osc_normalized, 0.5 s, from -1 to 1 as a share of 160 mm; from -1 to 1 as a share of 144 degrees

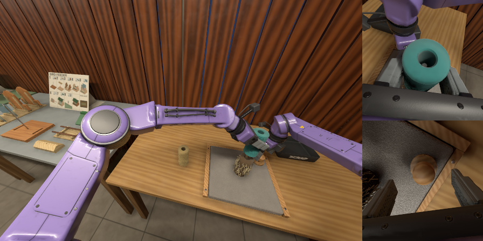R 579 -364 103, 2 1 -100, 51 -86 0, 94. L 509 -260 267, 9 -83 -54, -99 -11 0, 57. Base. Camera 137 6 624, 79 11 -61, 13 -99 0

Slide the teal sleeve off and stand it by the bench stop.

[-0.529, 0.059, 0.192, 0.072, -0.099, 0.041, -1.00, 0.064, 0.039, 0.616, -0.002, -0.002, 0.010, 0.00, 0.000, 0.000, 0.000]
